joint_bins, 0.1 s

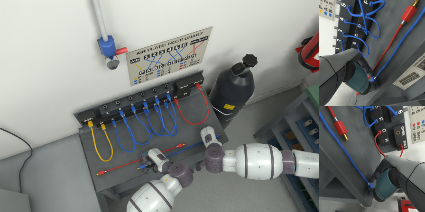R joints 53 47 -80 109 -1 -88 59, 597 -281 782, 6 -59 -81, 100 2 5, 7, tips 21 39 153, 24 78 155, 8 54 93. L joints 46 25 -72 102 -11 -103 52, 589 98 783, 3 59 -81, -100 -2 -5, 7, tips 22 -39 154, 24 -78 155, 9 -54 93. Torso joints 546. Base. Camera 347 153 2059, 36 -17 -92, -37 -93 2

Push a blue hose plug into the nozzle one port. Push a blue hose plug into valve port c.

128 128 128 128 128 128 128 15 128 128 128 128 128 128 128 128 128 128 128 128 128 128 128 128 15 128 128 128 128 128 128 128 128 128 128 128 128 128
